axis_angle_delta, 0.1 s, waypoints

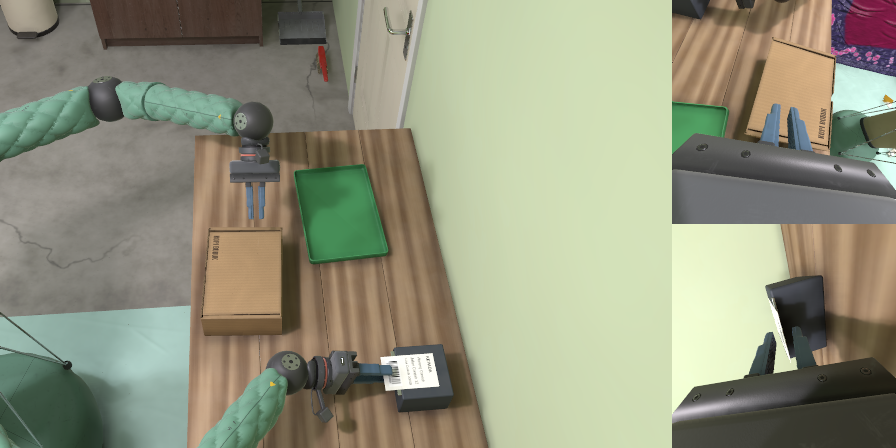R 898 -595 76, 92 -34 -21, -19 7 -98, 24. L 796 -160 170, -27 -65 -71, -92 39 0, 12. Base. Camera 469 -1050 1382, 31 52 -80, 89 -45 6

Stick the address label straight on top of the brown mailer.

right rotation: 0.59 -0.41 0.70 0.3; gripper: 1.0
left position: 0.0 0.0 0.0; rotation: -0.76 0.11 -0.64 0.4
base: 0.0 0.0 0.0
